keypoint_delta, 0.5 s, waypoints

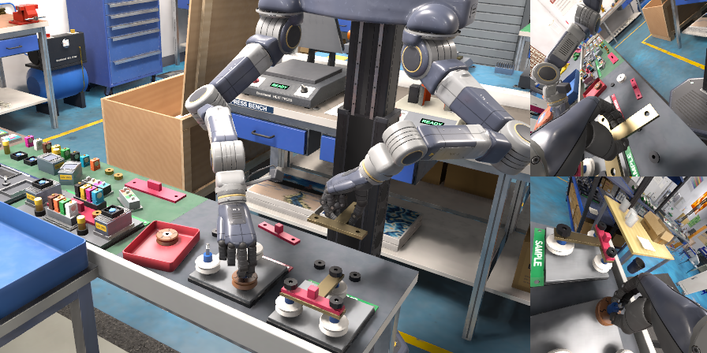R -26 674 974, 0 100 0, 23 0 -97, 10, tips 14 33 124, 24 60 126, 6 55 125, -10 40 63, -21 40 56. L 189 595 1062, 0 100 0, 84 0 -54, 22, tips 15 -28 124, 24 -65 125, 6 -66 125, -10 -43 56, -22 -42 51. Base. Camera 746, 1 43 90, 100 -3 0

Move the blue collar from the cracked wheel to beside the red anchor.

R502446506503499491499499510t503510497i498492497m500497499r500501495l500501496 L500500500487499508513499492t503477493i499510497m500513494r500501500l500500500 B500500500
